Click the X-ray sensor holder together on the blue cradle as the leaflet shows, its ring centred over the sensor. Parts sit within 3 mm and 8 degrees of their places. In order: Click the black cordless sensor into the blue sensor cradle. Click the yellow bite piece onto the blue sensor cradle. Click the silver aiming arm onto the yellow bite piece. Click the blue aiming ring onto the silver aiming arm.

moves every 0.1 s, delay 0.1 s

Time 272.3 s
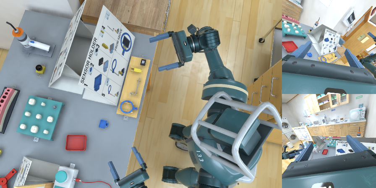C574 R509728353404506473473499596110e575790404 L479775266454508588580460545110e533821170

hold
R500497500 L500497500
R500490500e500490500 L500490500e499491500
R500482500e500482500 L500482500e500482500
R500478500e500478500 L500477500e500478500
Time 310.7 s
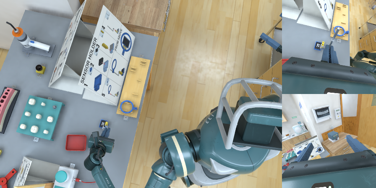C574 R616717378428506569569499572110e694778349 L458826299518567572597500477003e491774199

hold
L500500502 B499500501
L500500506500501500500 B498500504
L500500511500502500500 B496499507
L499500515500502500500 B494499511
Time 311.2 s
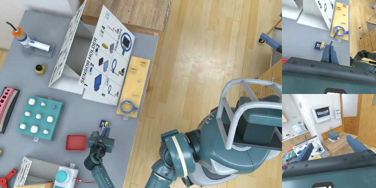C574 R615717378428506569569499572110e693778349 L458826299518567572597499477003e490774199

L499499520500503500500 B492499515
L499499524501503500500 B490499517
L499500527501504500500 B489498519
L499500528500504501500e475500520 B488498521
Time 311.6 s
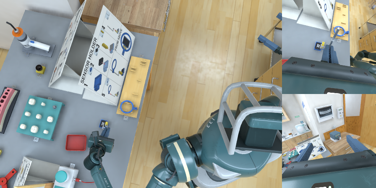C574 R612717376425506566566499575110e692778350 L458826299518567572597499476003e486773197

L499499529500504501500e475499521 B488498522
L499499529500504500500e475497521 B488498521
L498500528500504500500 B488498520
L499499526500503500500 B489498519
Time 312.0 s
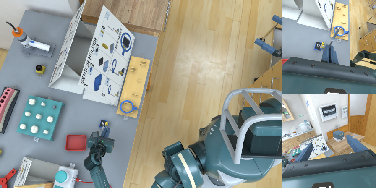C574 R608717373421506561561499579110e689778352 L458826299518567572597500476003e482772195

L499499523500503500500 B491498517
L500500519 B493499514
L499500514500502500500 B494499510
L499500508 B496500507
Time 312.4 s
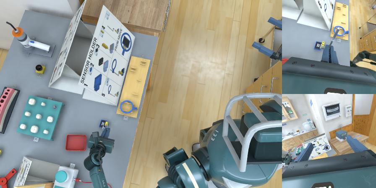C574 R605717371418506557557499582110e687778354 L458826298517567572597500477003e479769194

L500499504
hold
hold
hold
